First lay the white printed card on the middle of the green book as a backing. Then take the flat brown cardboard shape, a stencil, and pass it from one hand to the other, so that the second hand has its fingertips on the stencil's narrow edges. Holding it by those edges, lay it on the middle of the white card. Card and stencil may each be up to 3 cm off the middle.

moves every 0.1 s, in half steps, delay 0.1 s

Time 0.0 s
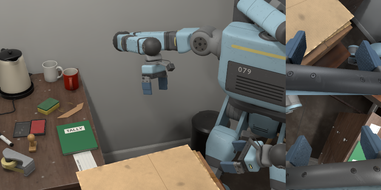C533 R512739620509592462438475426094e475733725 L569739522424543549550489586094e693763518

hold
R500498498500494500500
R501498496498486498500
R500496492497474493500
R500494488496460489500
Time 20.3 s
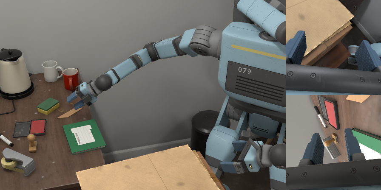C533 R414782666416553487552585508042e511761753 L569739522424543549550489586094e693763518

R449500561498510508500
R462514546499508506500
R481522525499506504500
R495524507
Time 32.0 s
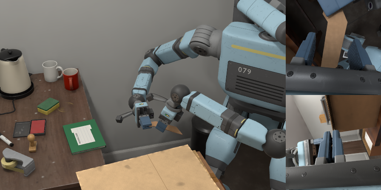C533 R503772606525500403500600500003e513769748 L519771607467593516543500590062e616742542

L500500500
hold
L500500500500500500472
hold
hold
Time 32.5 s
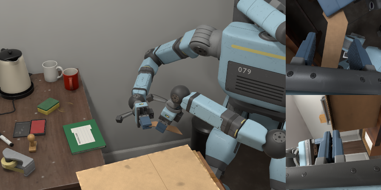C533 R503772606525500403500600500003e513769748 L519771607466593516543500590056e616743542

hold
hold
L500500502500502500493
L500500502500502500504
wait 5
R500500498500500500537
hold
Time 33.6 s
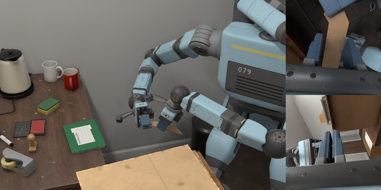C533 R503772606525500403500600500003e513769749 L519771606466593516543500590040e616743542

hold
hold
hold
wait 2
Re515516497
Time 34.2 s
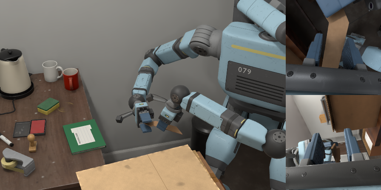C533 R503772606525500403500600500040e513769748 L519771607466593516544500590040e616743542

Re525528495 Le502508502
R499500506e525522499
R495500517e525508509
R491500533e531500520
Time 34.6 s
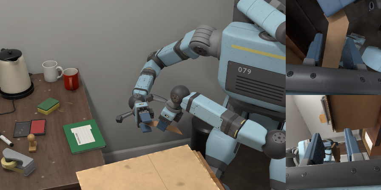C533 R503772606525500403500600500040e517773748 L519771607466593516544500590040e616744542

R488500549
R483504554500506500500
R474514550500520500500
R470524539500532500500 L500498500500498500500
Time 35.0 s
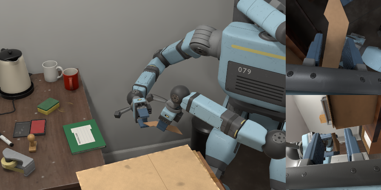C533 R500773616523500403500600500040e525772754 L519771607466593516544500590040e616744542

R466528528500542500500 L496498499500494500500
R463532521500548500500 L490496498500490500500
R463534521500548500500 L484492497500484500500
R465534522500548500500 L480488498500478500500
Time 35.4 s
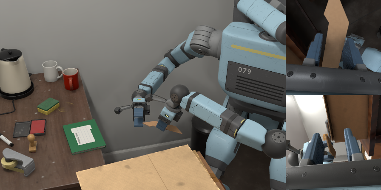C533 R494778622498500400500600500040e540775758 L518771606466593515541500591040e615743543

R467534522500548500500 L476486497500472500500
R465532522500550500500 L474486497500472502500
R465532524500550500500 L476488497500474502500
R467534524500548500500 L480490498500480500500
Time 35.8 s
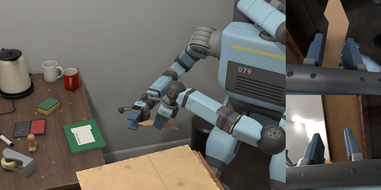C533 R485786628457500410500600500040e554782756 L513768606463593508521500598040e611741546

R466534526500548500500 L488492498500486500500
R466534526500548500500 L495496497500492500500
R468534526500548500500 L498498500
R468532528500548500500
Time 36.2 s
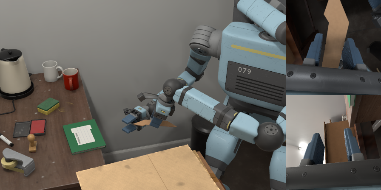C533 R477793633428500431500600500040e568792747 L510766605463593504510500600040e609739548

R466534528500548500500e564548413
R463534523500546500500e549546410
R456534516500540500500e523542413
R453530509500528500500
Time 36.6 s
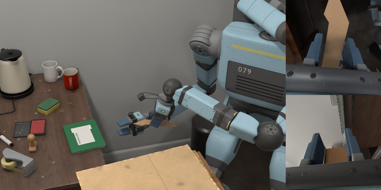C533 R470801639408500461500600500040e582802728 L510766605463593504510500600040e609739548

R461520500500514500500
R474510497
hold
hold
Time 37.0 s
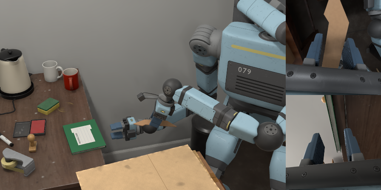C533 R461806640404500474500600500040e581807718 L510766605463593504510500600040e609739548

hold
R490500498500500500490
R476500495
R460500494
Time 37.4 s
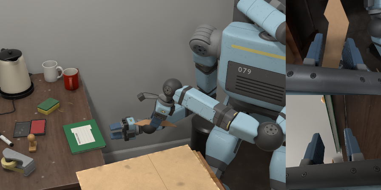C533 R461806639404500474500600500040e579807718 L510766605463593504510500600040e609739548

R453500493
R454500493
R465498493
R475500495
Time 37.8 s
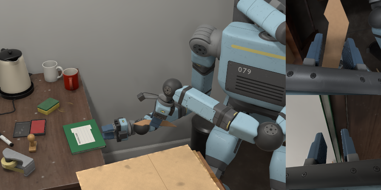C533 R451806638404499474500600500030e571809716 L510766605463593504510500600040e609739548

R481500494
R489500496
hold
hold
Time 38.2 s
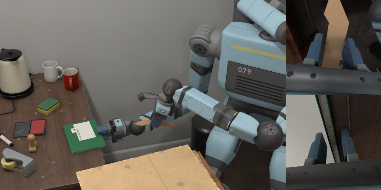C533 R446806637404500474500600500030e566810715 L510766605463593504510500600040e609739548

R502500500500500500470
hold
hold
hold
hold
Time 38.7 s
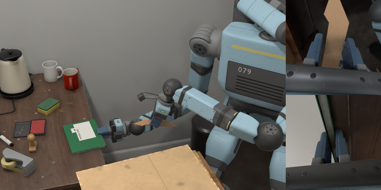C533 R447806637404500474500600500012e566810715 L510766605463593504510500600040e609739548

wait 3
R502490500
R504480501
R504474501
R504476503
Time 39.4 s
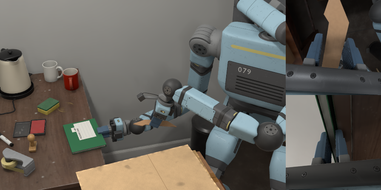C533 R447804637404501474501600500012e565809716 L510766605463593504510500599040e609739548

R502482500
hold
hold
hold
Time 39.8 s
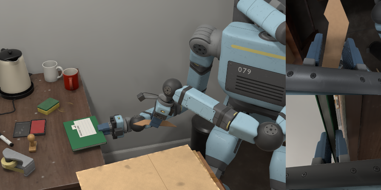C533 R448801637404500474500600500012e564808718 L510766605463593504510500600040e609739548

hold
hold
R500496502
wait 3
R508496500499498504500
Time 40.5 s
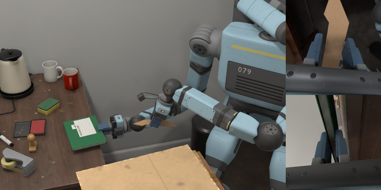C533 R447801637404500474500600500012e564808718 L510766605463593504510500599040e609739548

R520494500500494502500
R538490502500490502500
R557486501500486502500
R578482499500480502500
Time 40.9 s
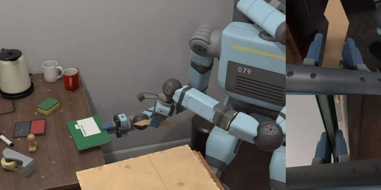C533 R452800637405500469500600500012e567807721 L510766605463593504510500599040e609739548

R590478498500474502500
R591476494500470502500
R586476487500466502500
R578478479500464502500
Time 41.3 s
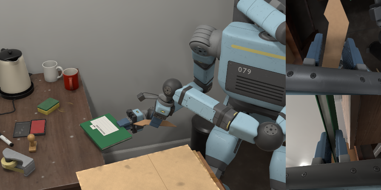C533 R473795636414500449500600500012e577800734 L510766605463593504510500599040e609739548

R568478477500466502500
R560478473498466502500
R556478473498466502500
R556478473500466502500
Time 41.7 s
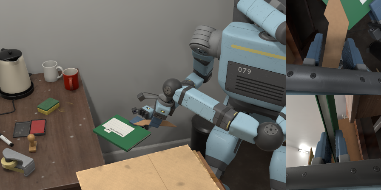C533 R488791631430500428500600500012e577791746 L510766605463593504510500599040e609739548

R556478473500464502500
R556478473500464502500
R556478473500466500500
R556478473498466500500
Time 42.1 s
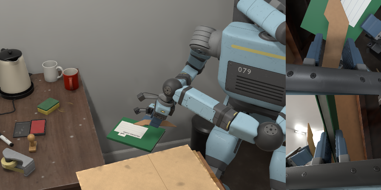C533 R501786625452500412499600500012e568784755 L510766605463593504510500600040e609739548

R556480474498466502500
R556480476498468502500
R551480478500470500500
R543482480500474500500
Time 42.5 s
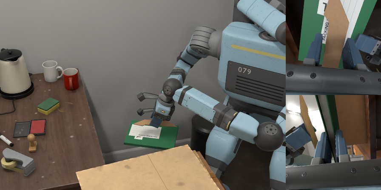C533 R513782620475500403500600500012e556778760 L510766605463593504510500600040e609739548

R536486485498478502500
R524490491498486502500
R513494495498492500500
R505498497
